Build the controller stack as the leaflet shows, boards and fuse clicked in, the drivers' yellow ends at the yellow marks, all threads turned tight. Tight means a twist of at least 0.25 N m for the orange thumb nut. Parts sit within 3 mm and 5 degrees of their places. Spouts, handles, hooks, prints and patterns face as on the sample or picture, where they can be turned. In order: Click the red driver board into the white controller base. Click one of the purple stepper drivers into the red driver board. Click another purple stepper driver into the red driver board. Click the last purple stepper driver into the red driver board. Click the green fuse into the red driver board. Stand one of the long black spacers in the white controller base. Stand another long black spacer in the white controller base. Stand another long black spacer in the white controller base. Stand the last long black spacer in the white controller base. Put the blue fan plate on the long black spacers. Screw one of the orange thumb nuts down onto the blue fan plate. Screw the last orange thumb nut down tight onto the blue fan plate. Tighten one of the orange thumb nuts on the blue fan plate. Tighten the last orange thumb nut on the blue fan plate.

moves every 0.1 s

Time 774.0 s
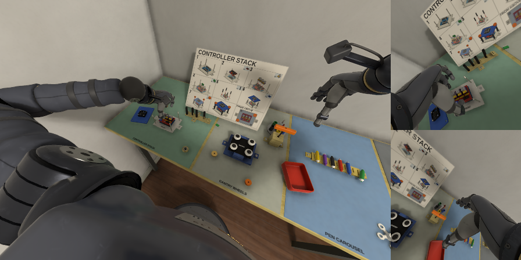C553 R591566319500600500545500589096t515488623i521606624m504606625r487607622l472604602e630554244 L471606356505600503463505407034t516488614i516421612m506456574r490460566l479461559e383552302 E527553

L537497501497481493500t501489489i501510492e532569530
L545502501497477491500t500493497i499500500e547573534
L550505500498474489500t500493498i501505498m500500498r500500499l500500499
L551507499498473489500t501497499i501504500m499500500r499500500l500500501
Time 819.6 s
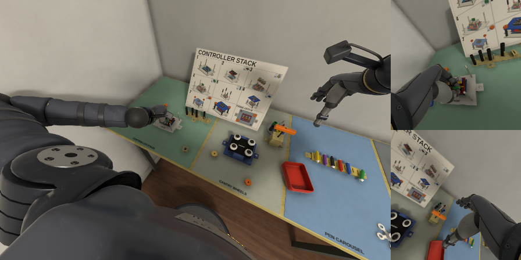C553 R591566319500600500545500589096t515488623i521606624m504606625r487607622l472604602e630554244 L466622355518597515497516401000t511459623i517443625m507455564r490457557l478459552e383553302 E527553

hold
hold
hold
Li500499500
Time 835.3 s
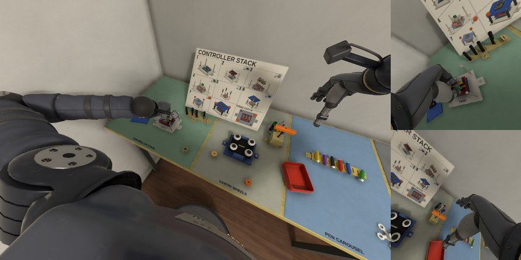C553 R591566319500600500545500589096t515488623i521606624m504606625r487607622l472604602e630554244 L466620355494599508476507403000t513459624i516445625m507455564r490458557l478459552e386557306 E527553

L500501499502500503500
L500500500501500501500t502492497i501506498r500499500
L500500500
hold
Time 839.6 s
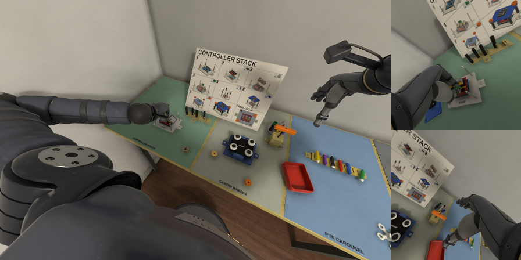C553 R591566319500600500545500589096t515488623i521606624m504606625r487607622l472604602e630554244 L466620355501599517478517404000t513458623i516445625m507455563r490457556l478458551e384555304 E527553

hold
hold
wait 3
L500501500
L500502500
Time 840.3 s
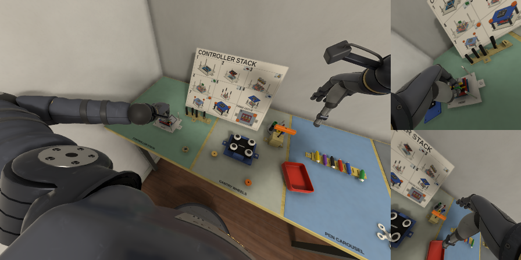C553 R591566319500600500545500589096t515488623i521606624m504606625r487607622l472604602e630554244 L467620355501599517478517404000t513458623i516445625m507455563r490457556l478458551e384555304 E527553

L500502500
L500501500
hold
hold
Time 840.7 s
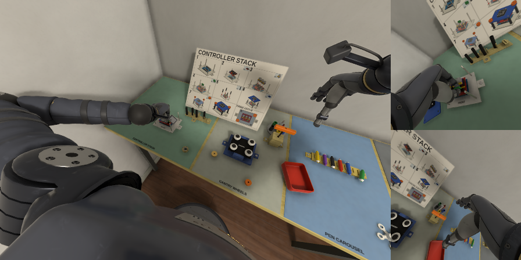C553 R591566319500600500545500589096t515488623i521606624m504606625r487607622l472604602e630554244 L467621355501599517478517404000t513458623i516445625m507455563r490457556l478458551e384556304 E527553

hold
hold
hold
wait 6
L499501499
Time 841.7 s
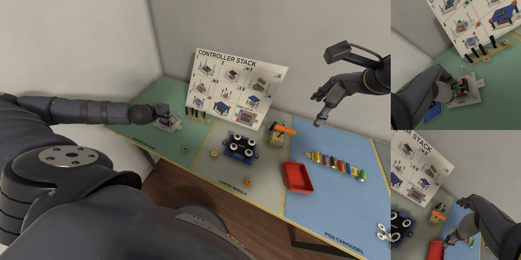C553 R591566319500600500545500589096t515488623i521606624m504606625r487607622l472604602e630554244 L466621355501599517478517404000t513458623i516445625m507455563r490457556l478458551e384556304 E527553

hold
hold
L499501500
hold
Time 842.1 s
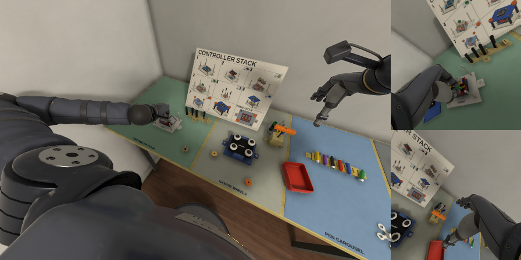C553 R591566319500600500545500589096t515488623i521606624m504606625r487607622l472604602e630554244 L466621355501599517478517404000t513458623i516444625m507455563r490457556l478458551e384555304 E527553

hold
hold
L500501500
hold
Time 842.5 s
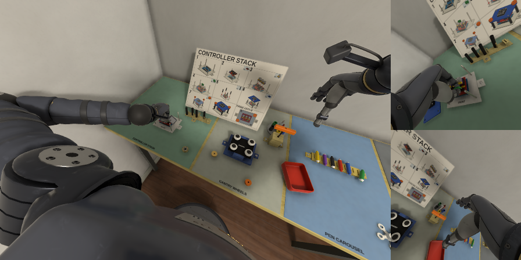C553 R591566319500600500545500589096t515488623i521606624m504606625r487607622l472604602e630554244 L466621355501599517478517404000t513458623i516445625m507455563r490457556l478458551e384555304 E527553

hold
L500500499500500501500t504488496i502512496
L500500499500501502500t504487495i502513495m500500499
L500500500500502503500
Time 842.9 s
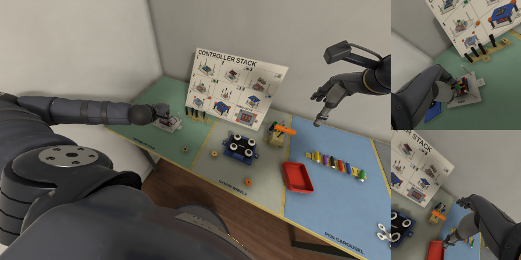C553 R591566319500600500545500589096t515488623i521606624m504606625r487607622l472604602e630554244 L466621355499599517477516404000t514458623i516444625m507455563r490457556l478458551e384556304 E527553

L500500500500501503500i502514495
hold
hold
hold
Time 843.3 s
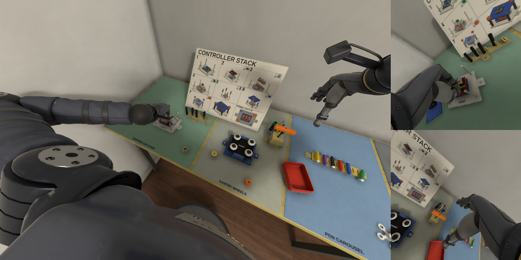C553 R591566319500600500545500589096t515488623i521606624m504606625r487607622l472604602e630554244 L466621355497599517476516404000t514458623i516444626m507455562r490457556l478458551e385557305 E527553

hold
hold
L500499500
L500498500
L500498500500501500500
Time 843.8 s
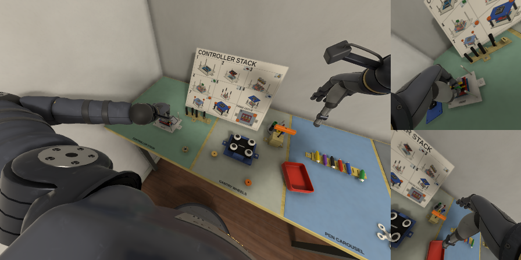C553 R591566319500600500545500589096t515488623i521606624m504606625r487607622l472604602e630554244 L466620355497599517476516404000t514458623i516445626m507455562r490457556l478458551e385556305 E527553

hold
L500499500
hold
hold
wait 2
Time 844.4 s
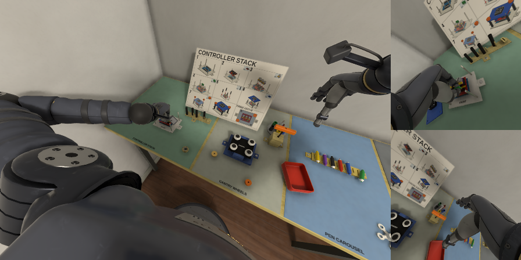C553 R591566319500600500545500589096t515488623i521606624m504606625r487607622l472604602e630554244 L466620355497599517476516404000t514458623i516445626m507455562r490457556l478458551e385556305 E527553

L499500500501503499500
L499500499503505499500
L499501499
hold
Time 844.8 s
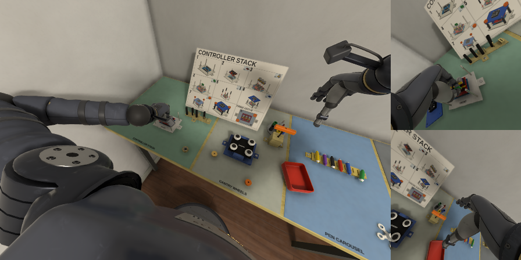C553 R591566319500600500545500589096t515488623i521606624m504606625r487607622l472604602e630554244 L466620355499598520471518406000t514458623i516445626m507455562r490457556l478458551e384554303 E527553

L500501500
hold
Lt502487496
L500500500
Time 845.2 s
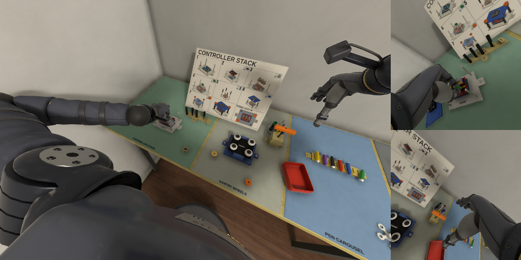C553 R591566319500600500545500589096t515488623i521606624m504606625r487607622l472604602e630554244 L466621355499598520472518406000t513458624i516445626m507455562r490457556l478458551e384555303 E527553

hold
hold
hold
hold
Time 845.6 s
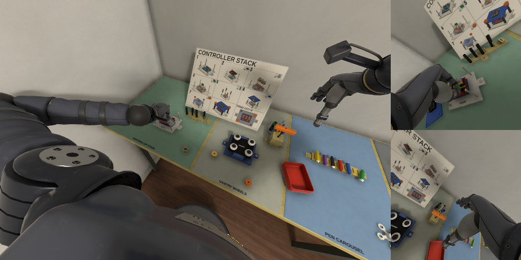C553 R591566319500600500545500589096t515488623i521606624m504606625r487607622l472604602e630554244 L466621355499598520472518406000t513458624i516444626m507455562r490457556l478458551e384555303 E527553

L501500499
hold
hold
hold
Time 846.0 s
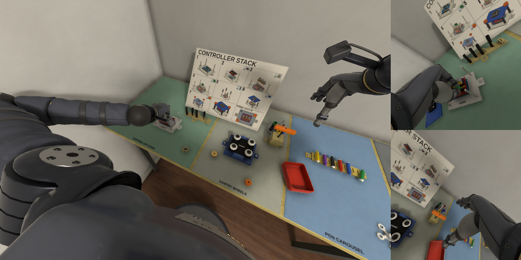C553 R591566319500600500545500589096t515488623i521606624m504606625r487607622l472604602e630554244 L466621355499598520472518406000t513458624i516444626m507455562r490457556l478458551e384555303 E527553

hold
hold
L500499500498498501500
L501500501496496502500
